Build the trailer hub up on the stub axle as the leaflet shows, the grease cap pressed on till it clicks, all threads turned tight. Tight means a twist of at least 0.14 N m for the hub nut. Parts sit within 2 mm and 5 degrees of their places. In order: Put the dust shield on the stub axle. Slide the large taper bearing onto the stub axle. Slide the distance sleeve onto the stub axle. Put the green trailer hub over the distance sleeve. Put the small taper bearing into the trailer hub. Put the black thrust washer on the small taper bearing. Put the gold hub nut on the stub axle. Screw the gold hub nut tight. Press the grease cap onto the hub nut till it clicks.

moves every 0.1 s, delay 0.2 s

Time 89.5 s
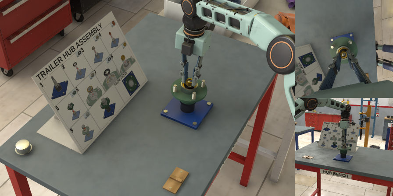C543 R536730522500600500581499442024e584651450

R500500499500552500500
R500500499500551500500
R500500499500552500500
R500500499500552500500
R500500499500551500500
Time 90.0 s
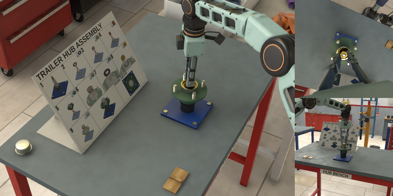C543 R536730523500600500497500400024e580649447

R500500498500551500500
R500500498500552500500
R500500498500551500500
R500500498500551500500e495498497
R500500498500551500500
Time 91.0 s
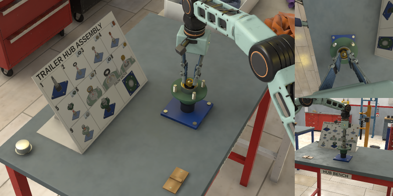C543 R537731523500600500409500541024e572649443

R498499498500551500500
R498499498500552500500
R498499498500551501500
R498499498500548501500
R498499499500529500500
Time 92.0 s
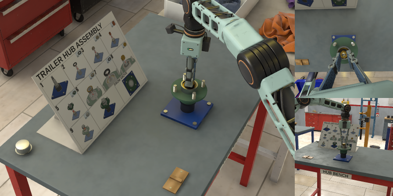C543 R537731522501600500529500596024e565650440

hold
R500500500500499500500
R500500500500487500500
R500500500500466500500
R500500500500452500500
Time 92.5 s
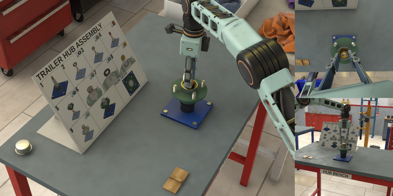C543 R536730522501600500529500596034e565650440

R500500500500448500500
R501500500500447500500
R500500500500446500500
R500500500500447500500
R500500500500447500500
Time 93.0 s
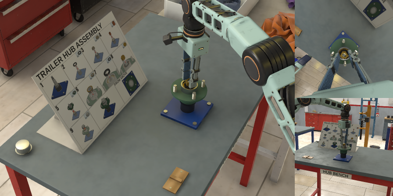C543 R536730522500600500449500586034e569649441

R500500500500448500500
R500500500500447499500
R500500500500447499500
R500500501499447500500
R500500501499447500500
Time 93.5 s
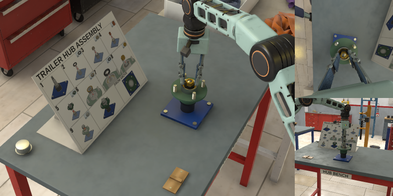C543 R536730522500600500400500503034e573648443

R501500500500447500500
R500500499500447500500
R500500499500447500500e511501506
R500501500500447500500
R501500500500447500500
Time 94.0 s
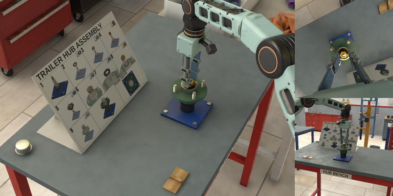C543 R536730522500600500445500417034e578649446

R500500500500448500500
R500501500500447500500
R500501500500448500500
R500500500500448500500
R500499500500447500500
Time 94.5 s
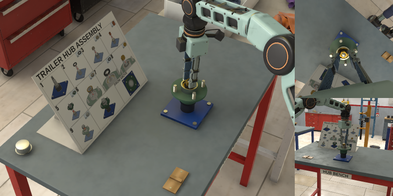C543 R536730522500600500541500409034e583650448

R500500500500447500500
R500500500500447500500
R500500500500447500500
R500500500500459500500
R500500500500480500500
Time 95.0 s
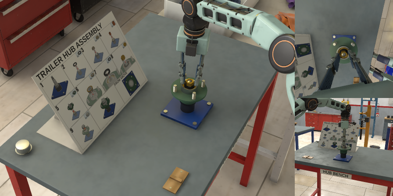C543 R536730522500600500599500485034e587651451

hold
hold
R501500500500501500479
hold
R500500500
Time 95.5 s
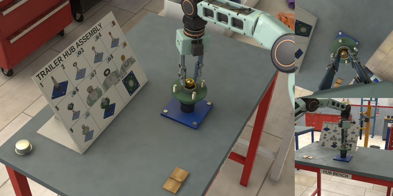C543 R536730522500600500597500523034e588652452

hold
R499500500500501500500
R500501500500508500500
R500502500500518500500
R500502500500532500500
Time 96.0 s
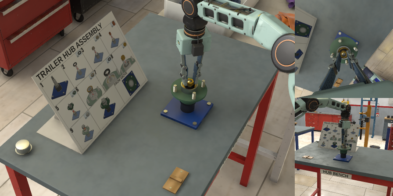C543 R536730522500600500598500522024e588652452

R500502500500545500500
R500502500500551500500
R500502500500552500500
R500501500500551500500
R500501500500552500500
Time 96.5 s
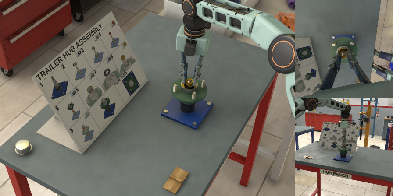C543 R536730522500600500591500458024e585650450

R501501500500552500500e495498497
R501501500500552500500
R501501500500551500500
R501501499500551500500
R501501499500552500500
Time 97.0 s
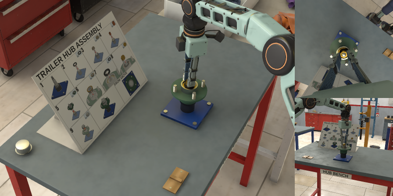C543 R536731522500600500515500401024e581649448

R501501499499551500500
R501501498499551500500
R501501498500551499500
R500501498499551500500
R500501498499551500500
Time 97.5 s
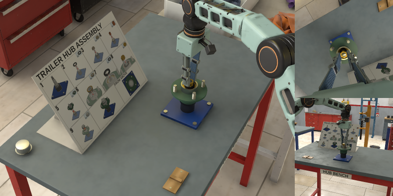C543 R536731523500600500427500432024e577648445

R500501497499552500500
R499501497499552500500
R499501497499551500500
R499500497499551500500
R498500497499552500500
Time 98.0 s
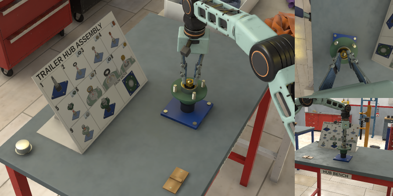C543 R537731523500600500403500523024e572649443

R498500497500551500500
R498500498500551501500
R498500498500551501500
R497500498500551501500
R497500498500547500500
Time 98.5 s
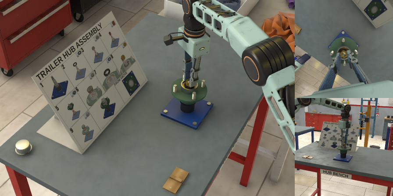C543 R537731523501600500465500594024e568649441

R497500499500529500500
hold
hold
hold
R500500500500500500500
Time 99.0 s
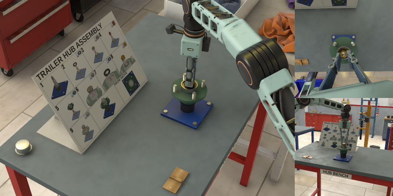C543 R537731522501600500529500596024e564650440

hold
hold
hold
R499500500500500500510
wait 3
R500500500500491500500
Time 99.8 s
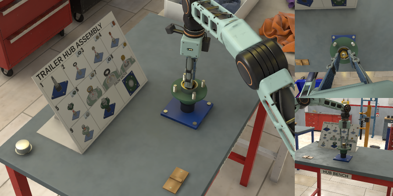C543 R537731522501600500530500595034e564650440

R499500500500470500500
R499500500500454500500
R499500500500448500500
R500500499500447500500
R501500500499447500500
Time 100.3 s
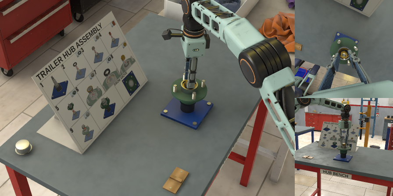C543 R536731522501600500480500598034e566650441

R500500500499447500500
R500500500500447500500
R500500500500448500500
R500500500500447500500
R500500500500447500500
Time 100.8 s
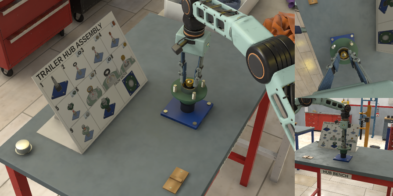C543 R536731522500600500407500536034e571649443

R500500500500447500500
R500500500500447500500
R500500500500447500500
R500500500500447500500
R500500500500447499500
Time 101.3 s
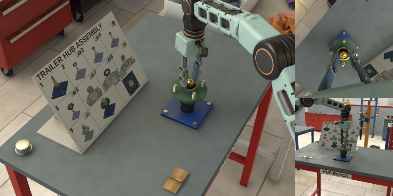C543 R536731522500600500420500440034e575648445

R500500500500448499500
R500500500500448500500
R501500500500447500500
R501501500500447500500
R500500500499447500500
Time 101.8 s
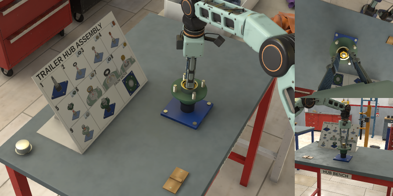C543 R536731522500600500507500400034e579649447

R500500500500447500500
R500500500500447500500
R500500500500447500500
R500500501500447500500
R500500500500447500500e510505506
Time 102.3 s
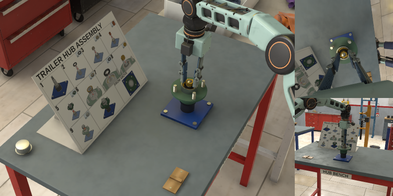C543 R536731522500600500588500453034e584650449

R500500500500456500500
R500501500500476500500
hold
hold
hold
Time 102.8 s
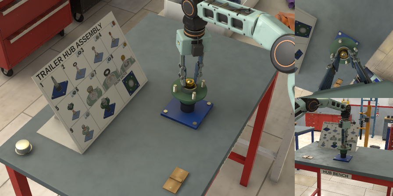C543 R536731522500600500597500523034e588652452

R500500500500501500479
hold
R500500500500500500500
hold
hold
hold
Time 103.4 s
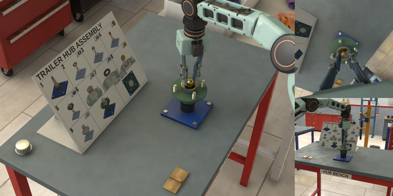C543 R536731522500600500597500523024e588652452

R500500500500503500500
R500500500500510500500
R500500500500522500500
R500500500500537500500
R500500500500547500500
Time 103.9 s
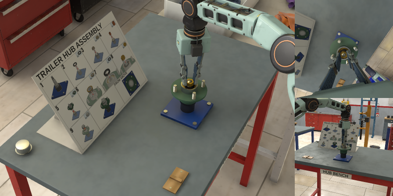C543 R536731522500600500599500512024e587652451

R500500500500550500500
R500500500500551500500
R500500500500552500500
R500500500500551500500
R500500499500551500500
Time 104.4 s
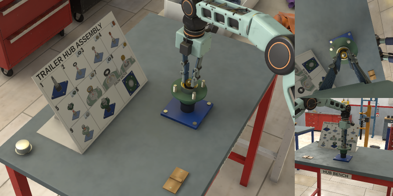C543 R536731522500600500571500429024e584650449

R500499499500552500500
R500499499500551500500
R500499499500552500500
R500499499500551500500
R500499499500552500500
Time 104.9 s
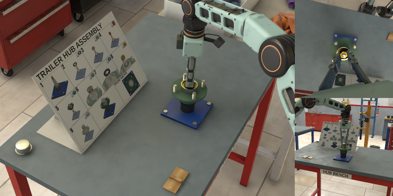C543 R536731523500600500481500402024e579649447

R500499499500551500500
R499499499500551500500
R499499499500551500500
R499499499500552500500
R499499499500551500500
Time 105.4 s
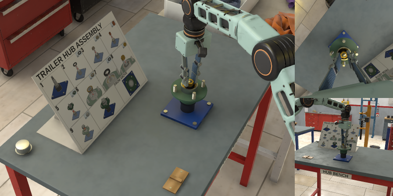C543 R536731523500600500408500461024e575649445

R499499499500551500500
R499499499500551500500
R499499499500551500500
R499499499500552500500
R499499499501551500500
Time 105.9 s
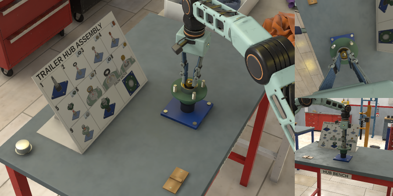C543 R537731523500600499416501555024e570649443

R499499499501551500500
R498499499500552500500
R498499499500552500500
R498498499500543500500
R498498499500523500500
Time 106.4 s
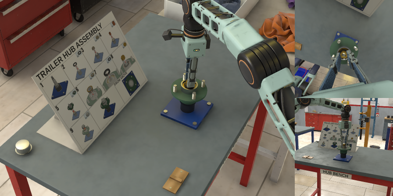C543 R537731523501600500499500600024e565650441

R498498499500507500500
hold
hold
R498498499500499501510
hold
hold
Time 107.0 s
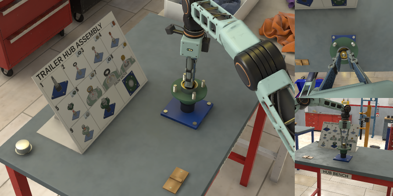C543 R537731523501600500530500596024e563651440

hold
R501501500500492499500e504498502
R501501500500471499500
R501500501500454500500
R501500501500448500500
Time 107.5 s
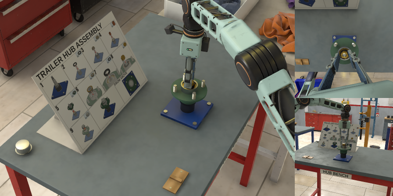C543 R536731522500600500525500597034e564650440

R500500500500447500500
R500500500500446500500
R501500500500447500500
R500500500500448500500
R500500500500447500500
